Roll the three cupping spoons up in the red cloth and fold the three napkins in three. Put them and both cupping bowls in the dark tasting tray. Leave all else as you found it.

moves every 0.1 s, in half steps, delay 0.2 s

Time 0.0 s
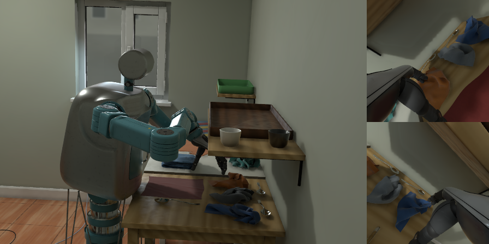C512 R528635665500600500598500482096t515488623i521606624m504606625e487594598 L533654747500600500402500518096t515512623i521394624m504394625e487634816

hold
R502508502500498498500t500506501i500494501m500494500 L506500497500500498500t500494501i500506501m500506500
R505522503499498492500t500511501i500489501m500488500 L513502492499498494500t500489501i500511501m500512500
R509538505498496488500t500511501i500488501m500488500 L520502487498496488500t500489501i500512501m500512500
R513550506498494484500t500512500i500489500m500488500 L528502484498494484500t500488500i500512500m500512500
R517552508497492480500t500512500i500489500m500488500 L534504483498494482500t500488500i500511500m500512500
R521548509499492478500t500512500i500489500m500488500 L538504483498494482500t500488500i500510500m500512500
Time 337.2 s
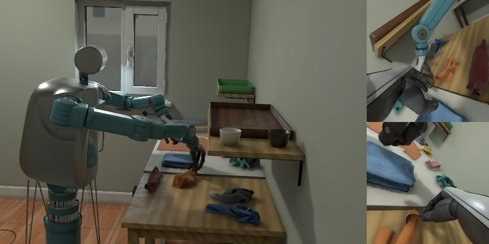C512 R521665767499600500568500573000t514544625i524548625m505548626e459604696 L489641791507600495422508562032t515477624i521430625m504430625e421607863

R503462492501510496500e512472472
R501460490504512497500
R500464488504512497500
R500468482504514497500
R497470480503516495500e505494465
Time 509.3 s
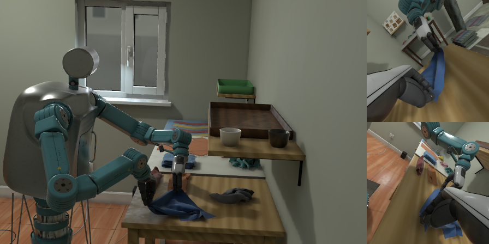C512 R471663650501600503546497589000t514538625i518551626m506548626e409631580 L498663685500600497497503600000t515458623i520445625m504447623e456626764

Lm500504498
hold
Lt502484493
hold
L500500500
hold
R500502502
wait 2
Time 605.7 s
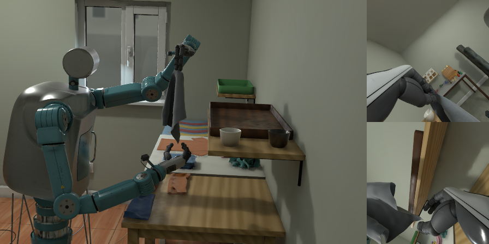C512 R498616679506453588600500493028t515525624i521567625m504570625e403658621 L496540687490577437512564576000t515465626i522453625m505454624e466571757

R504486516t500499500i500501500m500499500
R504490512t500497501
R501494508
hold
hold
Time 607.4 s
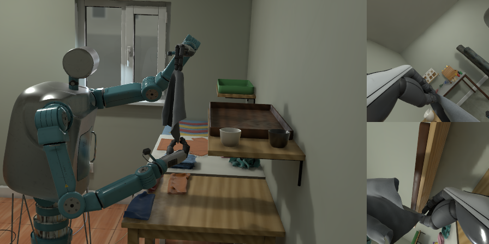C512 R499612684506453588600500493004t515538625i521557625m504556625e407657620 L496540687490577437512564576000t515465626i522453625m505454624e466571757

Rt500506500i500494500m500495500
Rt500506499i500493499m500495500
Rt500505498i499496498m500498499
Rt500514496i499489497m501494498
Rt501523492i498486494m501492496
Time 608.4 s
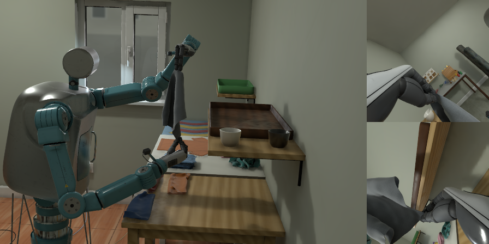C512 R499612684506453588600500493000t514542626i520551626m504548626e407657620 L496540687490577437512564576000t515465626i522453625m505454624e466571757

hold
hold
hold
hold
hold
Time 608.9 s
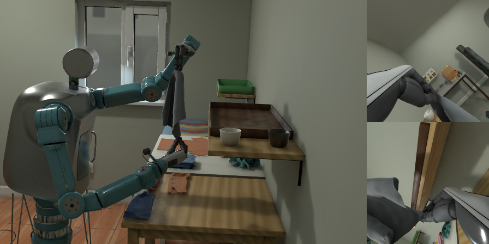C512 R499612684506453588600500493000t514542626i520551626m504547626e407657620 L496540687490577437512564576000t515465626i522453625m505454624e466571757

hold
hold
hold
R500498498496498499500 L501502506500500502500
R498498498492496499500 L502504512500498502500
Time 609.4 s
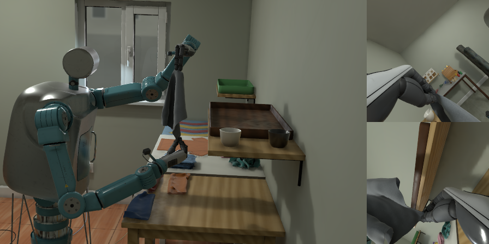C512 R499612684506453588600500493000t514542626i520551626m504547626e407657620 L496540687490577437512564576000t515465626i522453625m505454624e466571757

R496498501488494500500 L500508516500496502500
R496498501484494500500 L500510518498496502500
R496496499482492499500 L501512524499496504500
R494498497480492499500 L502514526499496506500
R494496497475490497500e527458436 L502516528499494506500
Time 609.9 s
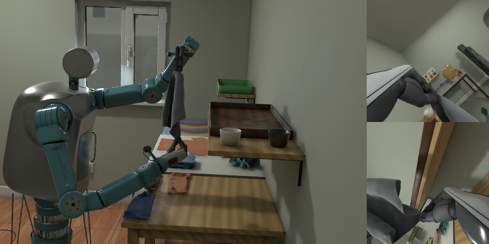C512 R498612684503461592600499497000t514542626i520551626m504547626e409654613 L496541690490576436510565576000t515465626i522453625m505454624e466574760

R494494497473490498500 L502518530499494504500
R495496497474490500500 L502520532499494504500
R495496497474490500500 L502522532499494506500
R495496497473488498500 L502524530501494506500
R495496497473488498500 L502524530501494506500
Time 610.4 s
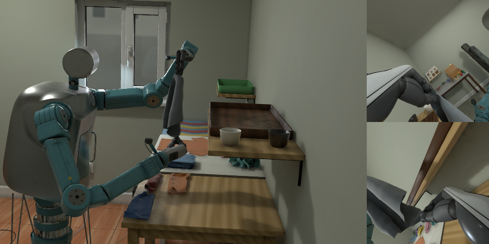C512 R496612683495479598600498504000t514542626i520551626m504547626e416644598 L496545696490575435504566575000t515465626i522453625m505454624e466581767

R497496496473488498500 L500524530499494506500
R499494496473490498500 L502526530499494506500
R500494498473494498500 L502526528499492506500
R499494496473500496500 L502528528499490508500e487530538
R497492494473504492500 L502530530497488510500
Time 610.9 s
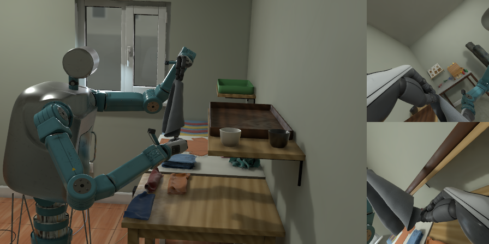C512 R495611682484505599599499516000t514542626i520551626m504547626e423633590 L497552705490574434495566575000t515465626i522453625m505454624e465589774

R497490494474506489500 L502532532497488510500
R499488494475506491500 L502532532497488510500
R499488494475506491500 L502534532499486510500
R497486494474506489500 L505536534500486512500
R497484492472506490500 L504538532498486512500
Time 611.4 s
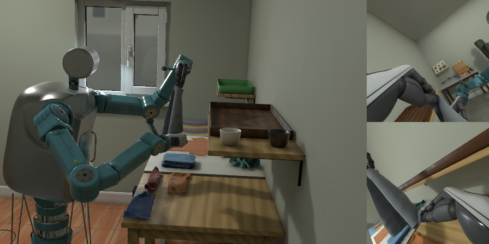C512 R495610681489529595599496513000t514542626i520551626m504547626e427624585 L497559713491572431481567572000t515465626i522453625m505454624e461598783

R499482492472506490500 L504540530497488510500
R499482492475508491500 L504540528497488510500
R499482492475508491500 L504540526497488510500
R499482492472506490500 L503542522497486510500
R499480494472506490500 L502542518499486510500
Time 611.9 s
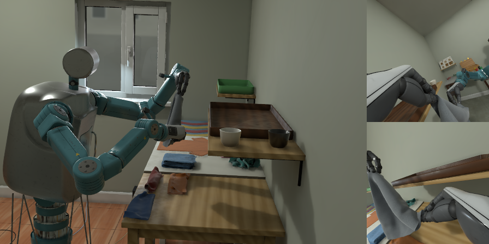C512 R495607679497549587599491509000t514543626i520551626m504547626e430617583 L498568720492570429467565568000t515465625i522453625m505454624e455607792

R497480496474506489500 L502542514499486510500
R497480496474508489500 L499542510498486512500
R497482496474508489500 L499542506498486512500
R497480496476508489500e521466505 L500542502498486512500
R499480496476508487500 L500542500498484512500
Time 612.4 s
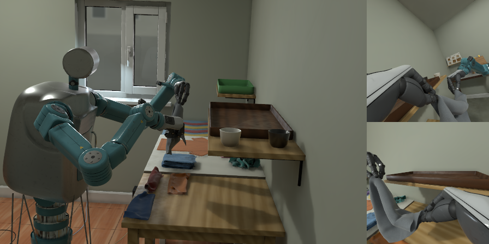C512 R495603677507568573598484505000t514543626i520551626m504547626e435609584 L499579725495568427453563562000t514465625i522453625m505454624e448616798

R499480496476508487500 L500544500496482515500
R500478498476508487500 L498544500496482515500
R500476498476508485500 L498544498498482514500
R498476498476508485500 L499544496498482514500
R499474496476508487500 L499546494498482514500
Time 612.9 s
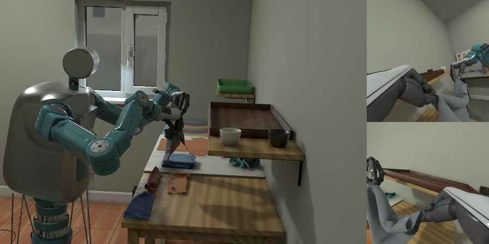C512 R495599675521581555596474502000t514543626i520551626m504547626e441601587 L499590726497565424437558552000t514465625i522453625m505454624e440623802

R500474498476508487500 L499546494498484512500
R502474498478508487500 L499546494498484512500
R500474498478508487500 L499544492496484513500
R500474498478508487500 L499542490498484512500
R500476500480506489500 L498540488498486512500
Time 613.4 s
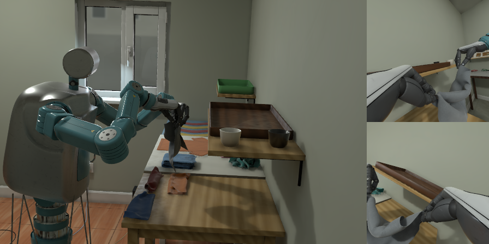C512 R495591673536587533592461502000t514543626i520551626m504547626e447593592 L499604724502564423422549539000t514464625i522453625m505454624e432628805

R502478500483506490500 L498536488497486510500
R502480498484506490500 L498534488499488508500
R502482498484506490500 L499530490499490508500
R500484500487504492500 L499528490499490508500
R500486500489504493500 L499526490499490508500
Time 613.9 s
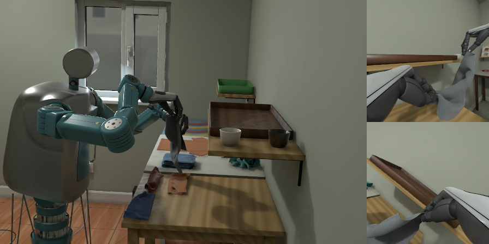C512 R496586672546587517588453504000t514543626i520551626m504547626e450586596 L499613722505562422414542528000t514464625i522453625m505454624e427633805

R500486500491504495500 L499520490499492506500
R502488500491502495500 L499518492499494504500
R502492500494502497500 L499514494499496504500
R500496500496502499500 L499508496
hold
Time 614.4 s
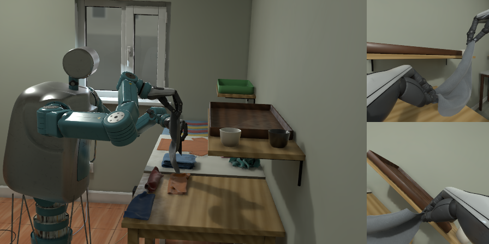C512 R496582672552585506585448506000t514543626i520551626m504547626e452581599 L498619719507562422409536520000t514464625i522453625m505454624e425636802

hold
hold
hold
hold
hold
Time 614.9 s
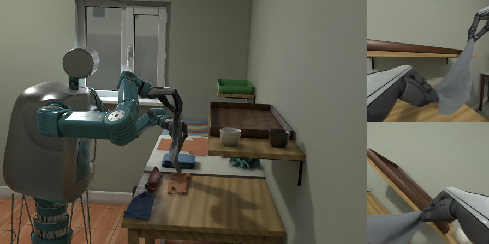C512 R496581671553585503585447506000t514543626i520552626m504547626e452581600 L498621718507561421408535519000t514464625i522453625m505454624e425637802

hold
hold
hold
hold
hold
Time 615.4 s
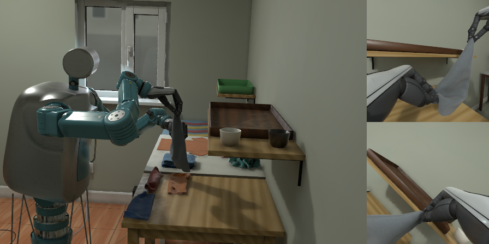C512 R496581671553585504585447506000t514543626i520552626m504547626e452581600 L498621718507561421408535519000t514464625i522453625m505454624e425637802

hold
hold
hold
hold
hold
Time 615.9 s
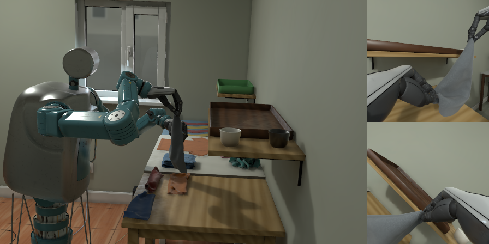C512 R496581671553585504585447506000t514543625i520552626m504547626e452581600 L498621718507561421408535519000t514464625i522453625m505454624e425637802

hold
hold
hold
hold
L498512500t503476491i497512494m500503498
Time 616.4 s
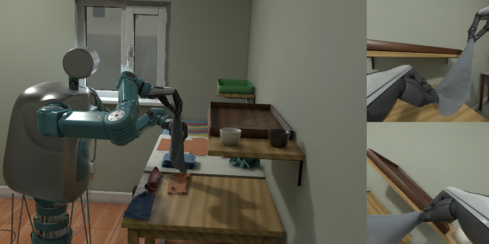C512 R496581671553585503585447506000t514543625i520552626m504547626e452581600 L498621718507561421408535519000t514464625i522453625m505454624e425637802

L496524501t502489495i499499499m499493500
L494528501497498505500t501506499i499485502m499479502
L496526501491498509500t501516500i497475501m500476502
L496526499490498514500t502519501i498477500m500482501
L498524498488498516500t500511500m500491499
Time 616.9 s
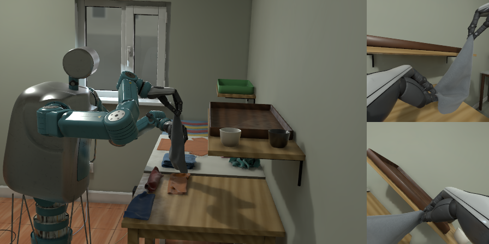C512 R496581671553585504585447506000t514543625i520552626m504547626e452581600 L498624718507561421408535519000t513462624i524452625m504449624e422638802

L498520498488496516500i499495500m500497500
L498518498486496516500
L497518496486498516500
L497516494488498516500
L497514492488498516500
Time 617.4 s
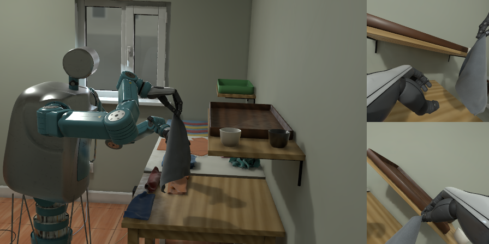C512 R496581671553585504585447506000t514543625i520552626m504547626e452581600 L497630718501552415403523512037t515479624i521427625m504427626e419641801

L499512492488498516500
L499508494488498514500
L499506494489498512500
L499504494491498509500
L499502494493498509500
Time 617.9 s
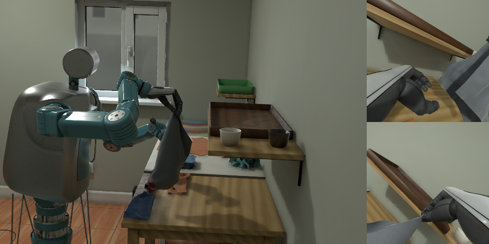C512 R496581671553585503585447506000t514543625i520552626m504547626e452581600 L496633716497543410401511509037t515479624i521427626m504427626e417644799

hold
hold
hold
hold
hold
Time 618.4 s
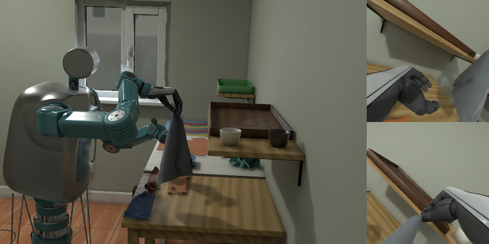C512 R496581671553585503585447506000t514543625i520552626m504547626e452581600 L496633715495537407400505507037t515479624i521427626m504427626e417645797

hold
hold
hold
hold
hold
